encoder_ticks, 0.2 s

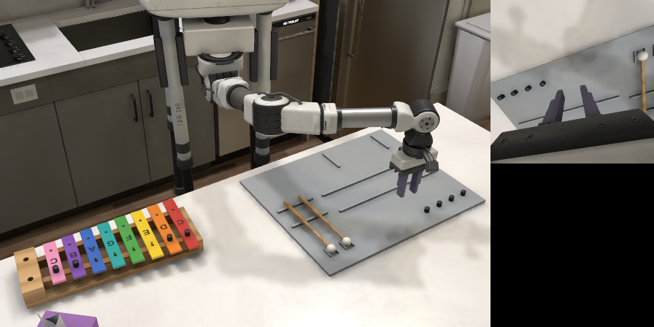R joints -9 104 -93 73 -77 92 65, 668 439 117, 1 -1 -100, 29 -96 1, 31. Torso joints 638. Base. Camera 1750 -144 1041, -80 11 -59, 14 99 0
1944,3229,992,2877,1175,3092,2784,31,638,0,0,2048

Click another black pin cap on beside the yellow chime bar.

1943,3228,992,2876,1175,3092,2783,31,638,-8,28,2049
